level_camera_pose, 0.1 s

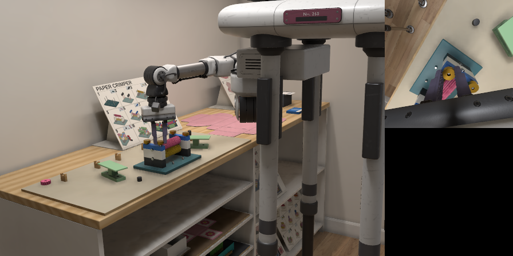R -129 399 1496, 0 100 0, -97 0 -23, 22. Base. Camera 1381, -1 23 97, 100 4 0
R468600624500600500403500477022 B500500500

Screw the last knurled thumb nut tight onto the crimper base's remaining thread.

R468600624500600500404500526001
